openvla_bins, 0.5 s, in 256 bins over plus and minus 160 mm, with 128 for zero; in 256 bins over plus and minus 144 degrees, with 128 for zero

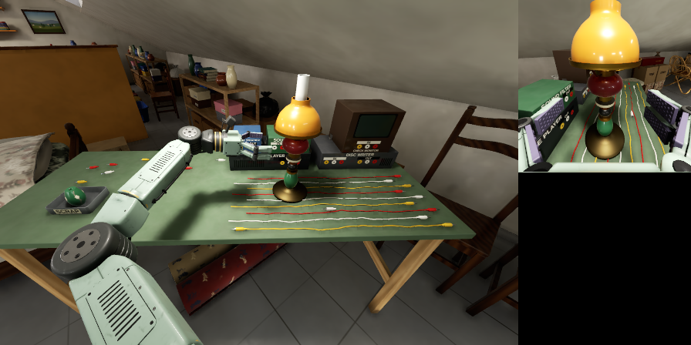R 25 -99 660, 97 0 24, 20 57 -80, 120. Base. Camera 1313, 0 -82 -58

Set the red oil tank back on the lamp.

109 128 123 128 128 128 255 128 128 128
